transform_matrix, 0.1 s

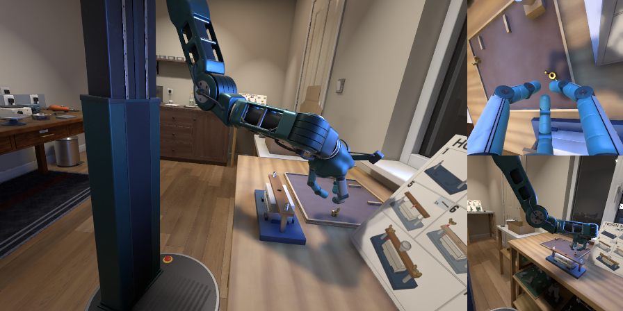R 560 -12 72, 25 40 -88, -47 -74 -47, 18, tips 0 -17 153, 15 9 152, -15 9 152. Base. Camera 463 -604 309, -28 92 -29, 94 32 9
matrix: 0.845 -0.474 0.247 0.560 -0.534 -0.743 0.403 -0.012 -0.008 -0.472 -0.881 0.072; gripper: 0.018; thumb: 0.000 -0.017 0.153; index: 0.015 0.009 0.152; middle: -0.015 0.009 0.152
base: 0.000 0.000 0.000

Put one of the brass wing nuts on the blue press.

matrix: 0.845 -0.473 0.247 0.561 -0.534 -0.744 0.401 -0.013 -0.006 -0.471 -0.882 0.068
